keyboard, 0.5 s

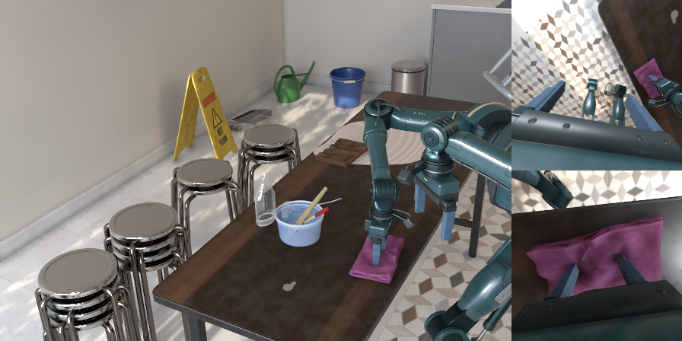R 303 1031 1477, -1 100 0, -40 0 -92, 70. L 352 731 1163, 0 100 0, -24 0 97, 110. Camera 1800, -2 45 89, 100 5 0

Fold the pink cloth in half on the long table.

R> d19 w45
